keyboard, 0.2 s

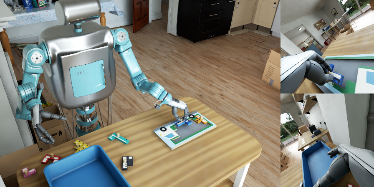R -344 682 786, 85 52 -8, -22 23 -95, 96, tips 15 -12 123, 21 106 124, 4 106 125. L 228 848 1060, 23 97 -7, -97 24 6, 6, tips 15 -34 124, 21 -55 125, 4 -55 126. Base. Camera 1706, 0 54 84, 100 0 0

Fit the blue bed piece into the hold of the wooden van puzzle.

L> f4 s1 x6
